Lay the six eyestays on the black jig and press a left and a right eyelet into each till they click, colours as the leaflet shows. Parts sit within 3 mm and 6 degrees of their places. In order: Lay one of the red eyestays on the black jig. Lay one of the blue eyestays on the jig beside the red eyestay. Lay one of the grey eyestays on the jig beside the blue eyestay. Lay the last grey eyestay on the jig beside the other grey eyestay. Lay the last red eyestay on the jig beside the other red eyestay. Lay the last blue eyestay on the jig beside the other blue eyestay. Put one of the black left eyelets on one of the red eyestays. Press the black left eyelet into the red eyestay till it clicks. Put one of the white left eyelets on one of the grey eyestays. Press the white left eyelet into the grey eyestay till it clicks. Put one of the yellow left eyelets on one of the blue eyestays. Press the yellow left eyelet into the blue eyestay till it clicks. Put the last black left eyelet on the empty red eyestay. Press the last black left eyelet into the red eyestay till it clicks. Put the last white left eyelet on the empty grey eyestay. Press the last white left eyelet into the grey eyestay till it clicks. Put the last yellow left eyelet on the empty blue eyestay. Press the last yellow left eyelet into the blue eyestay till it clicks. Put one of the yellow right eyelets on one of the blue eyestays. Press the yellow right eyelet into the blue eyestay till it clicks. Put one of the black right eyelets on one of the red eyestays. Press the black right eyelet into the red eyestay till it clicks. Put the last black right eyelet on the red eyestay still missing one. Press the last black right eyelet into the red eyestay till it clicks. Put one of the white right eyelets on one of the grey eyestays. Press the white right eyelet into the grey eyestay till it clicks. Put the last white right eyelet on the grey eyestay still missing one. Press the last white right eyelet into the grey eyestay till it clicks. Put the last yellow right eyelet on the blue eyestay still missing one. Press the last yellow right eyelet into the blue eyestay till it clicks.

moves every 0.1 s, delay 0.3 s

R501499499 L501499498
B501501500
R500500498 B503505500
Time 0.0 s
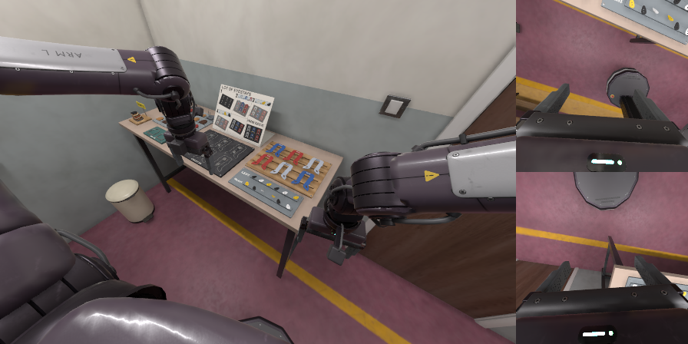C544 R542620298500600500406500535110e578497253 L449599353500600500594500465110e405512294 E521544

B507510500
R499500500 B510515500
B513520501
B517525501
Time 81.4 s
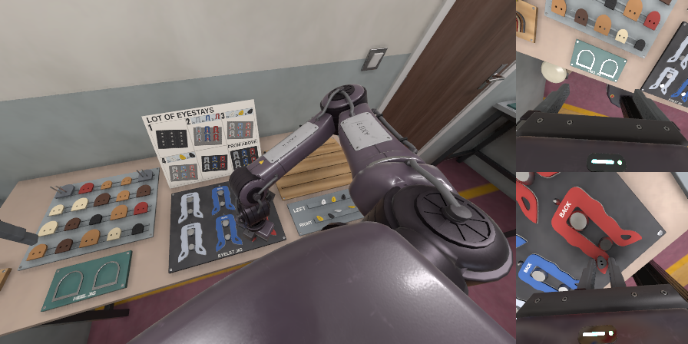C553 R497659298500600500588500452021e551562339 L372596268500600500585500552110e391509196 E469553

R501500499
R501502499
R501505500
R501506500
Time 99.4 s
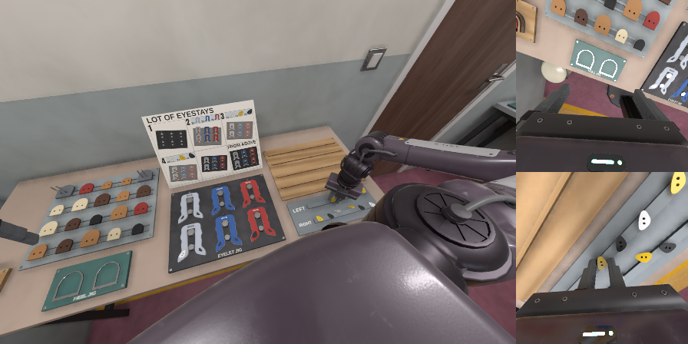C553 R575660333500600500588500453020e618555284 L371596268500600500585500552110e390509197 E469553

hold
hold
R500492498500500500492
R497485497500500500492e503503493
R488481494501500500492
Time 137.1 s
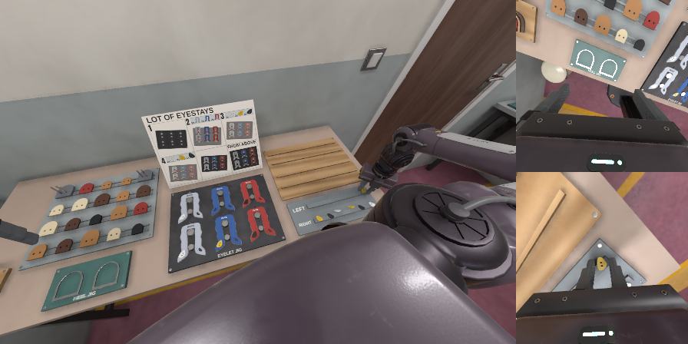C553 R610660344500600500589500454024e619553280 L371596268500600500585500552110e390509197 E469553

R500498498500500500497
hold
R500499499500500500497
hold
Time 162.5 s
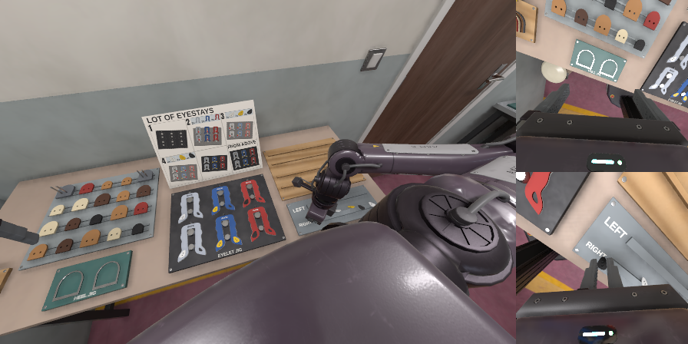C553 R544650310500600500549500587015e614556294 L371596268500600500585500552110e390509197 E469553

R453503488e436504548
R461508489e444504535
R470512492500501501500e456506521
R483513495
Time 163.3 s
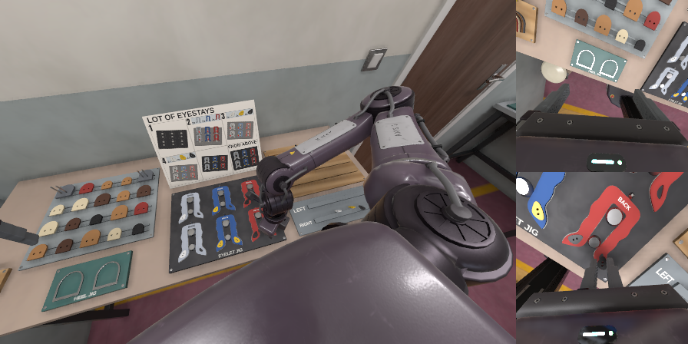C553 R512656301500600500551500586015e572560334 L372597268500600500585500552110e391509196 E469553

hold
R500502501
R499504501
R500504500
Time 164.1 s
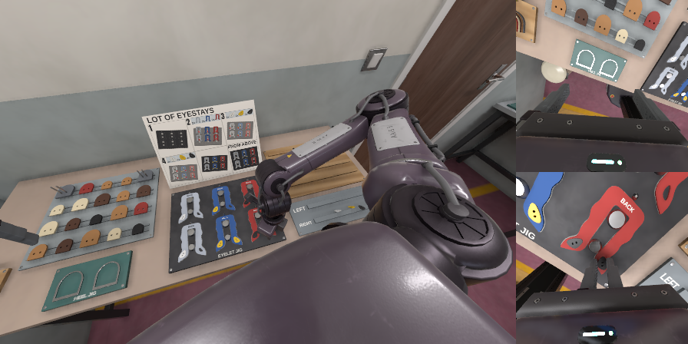C553 R511659302500600500551500586015e571562335 L372596268500600500585500552110e391509196 E469553

hold
R501501499500500500510
R501501499500500500506
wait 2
R501498500
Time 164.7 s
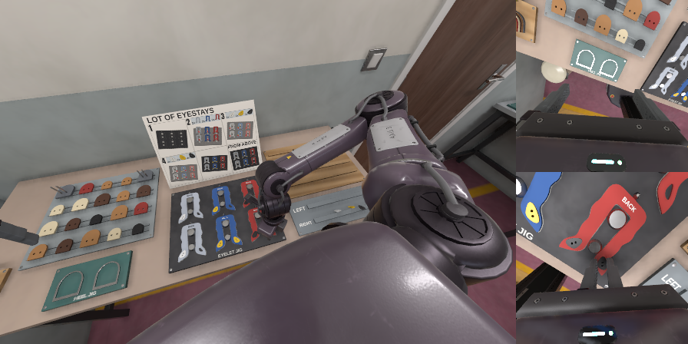C553 R511660302500600500551500586015e571563335 L372596268500600500585500552110e391509196 E469553

R501495500
R501494500500500500479
R501496499
hold
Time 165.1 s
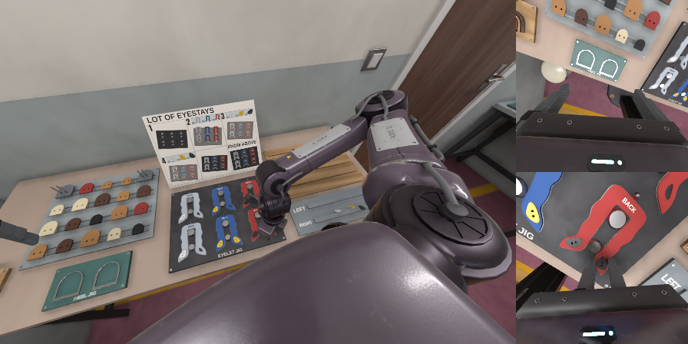C553 R511660302500600500551500586021e571563335 L372597268500600500585500552110e391509196 E469553

hold
R501501500
R501503500
R501504499
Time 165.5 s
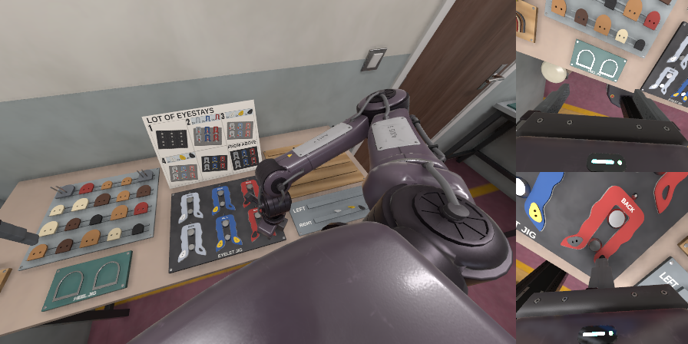C553 R511658302500600500551500586000e571562335 L372596268500600500585500552110e391509196 E469553

R501506499
R501507499
R501509499
R501509499
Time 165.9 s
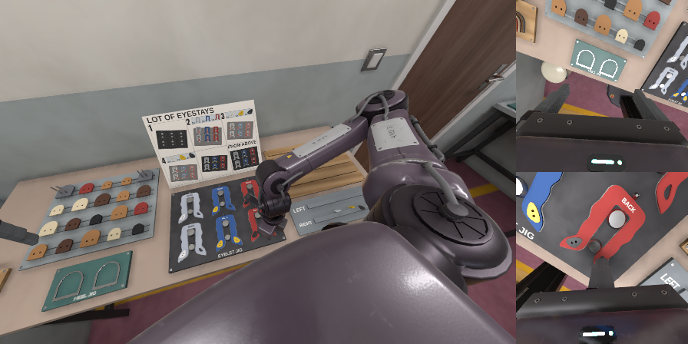C553 R511660302500600500551500586000e571563335 L372596268500600500585500552110e391509196 E469553

hold
hold
R501502499
R502494499500500500524
R509483501
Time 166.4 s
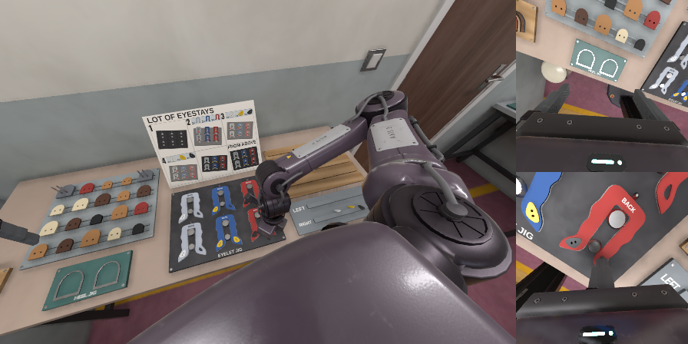C553 R511660302500600500550500586000e571563335 L371597268500600500585500552110e390509197 E469553

R518475504
R534479506
R546488509
R551495511
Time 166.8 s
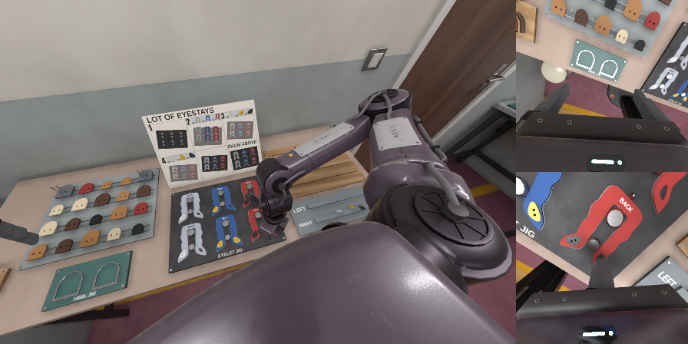C553 R512656302500600500551500586000e574561333 L372596268500600500585500552110e391509196 E469553

R552498512
R551500512
R551500512e538498433
R551500512e527501434
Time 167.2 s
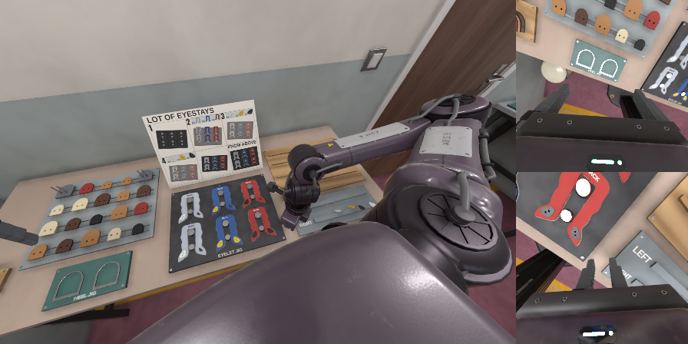C553 R530650307500600500550500586024e599557317 L372596268500600500585500552110e390509196 E469553

R550500511e517496443
R551500511e512489453
R552500512e506490460
R551500512e503494466
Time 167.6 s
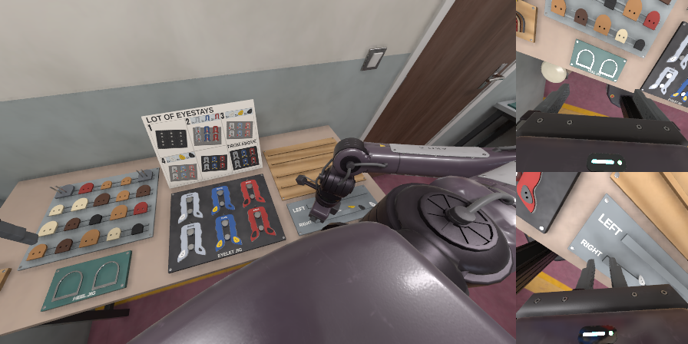C553 R552650312500600500551500586024e617556287 L371596268500600500585500552110e390509197 E469553

R551500511e501494473
R550501511e500495482
R548503511e499498491
R541507510e500498496
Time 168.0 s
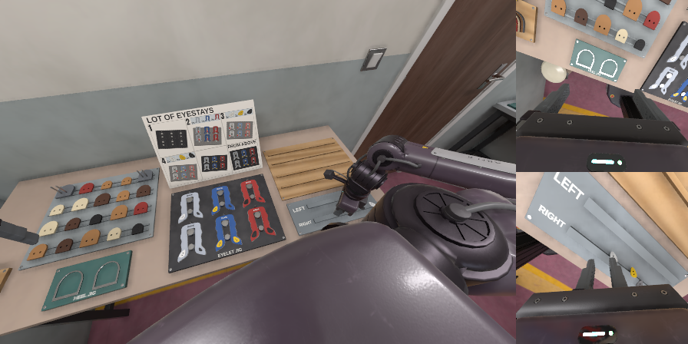C553 R575650318500600500550500586024e620553267 L371596268500600500585500552110e390509197 E469553

R532509507e500500500
R519511504e500502505
R509511501
R504505499
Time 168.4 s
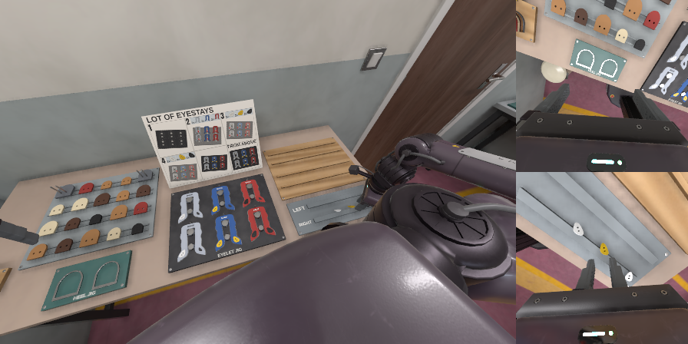C553 R596652323500600500550500586024e620551261 L371596268500600500585500552110e390509197 E469553

R501501498
hold
hold
hold
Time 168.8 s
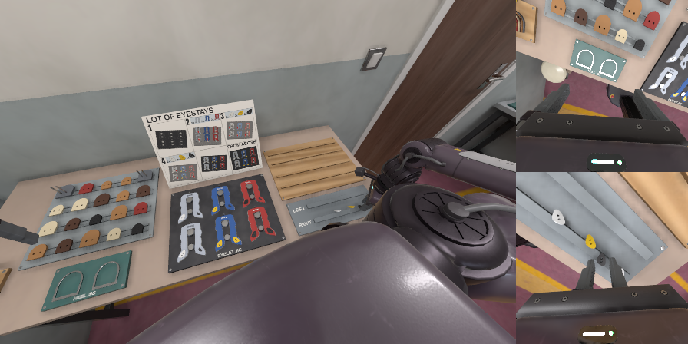C553 R602656325500600500550500586024e620551262 L371596268500600500585500552110e390509197 E469553

hold
R499500499
hold
R499499500
hold
R500499499
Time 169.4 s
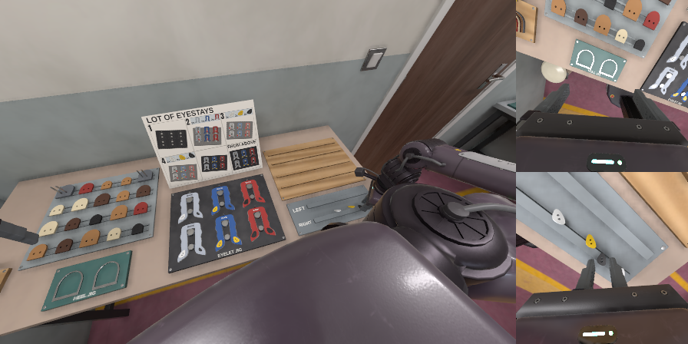C553 R601657325500600500550500586024e620551262 L371596268500600500585500552110e390509197 E469553

hold
R500501498500499500500
R500505498500498500500
R500507499
R500506500
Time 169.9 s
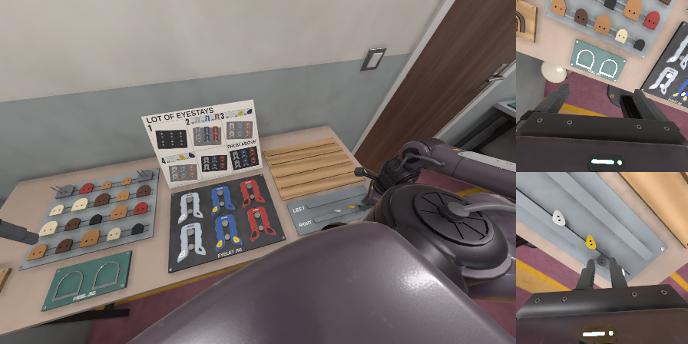C553 R601656325500600500550500586024e620551262 L371596268500600500585500552110e390509197 E469553

R500504499
hold
R500500499500500500500
R500499499500500500497
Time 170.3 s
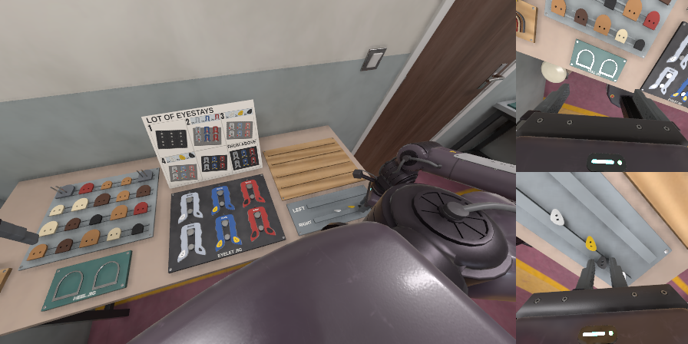C553 R601659325500600500549500587024e620552264 L371596268500600500585500552110e390509197 E469553

hold
hold
hold
R500500499500500500497
hold
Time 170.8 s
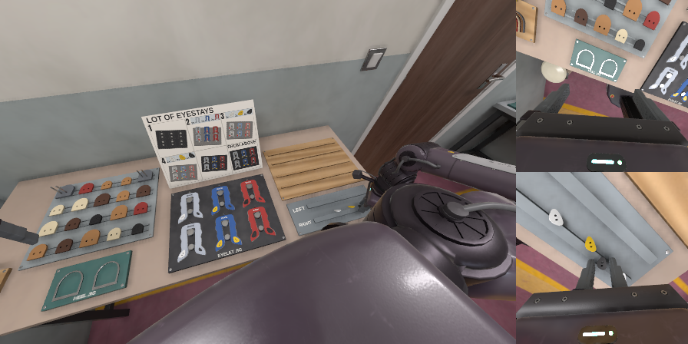C553 R601660325500600500549500587023e620552264 L371596268500600500585500552110e390509197 E469553

R500499499500500500497
hold
hold
hold
